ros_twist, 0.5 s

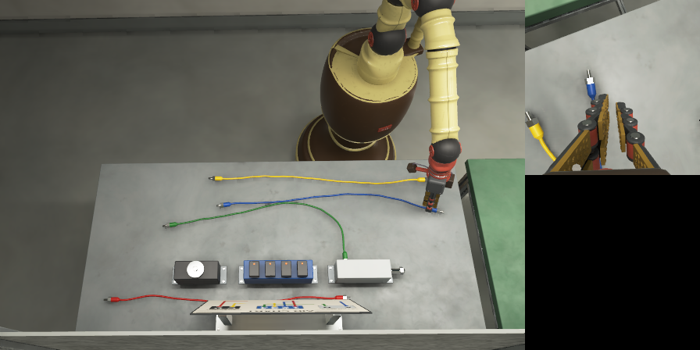R 625 -91 82, 27 1 -96, 74 -64 20, 10. Base. Camera 977 -767 1546, -40 12 -91, 33 94 -2

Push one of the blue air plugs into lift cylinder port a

twist: {linear: {x: -0.001, y: 0.057, z: 0.003}, angular: {x: 0.14, y: 0.33, z: 0.19}}
gripper: {position: 0.050}
cmd_vel: {linear: {x: 0.000, y: 0.000}, angular: {z: 0.000}}
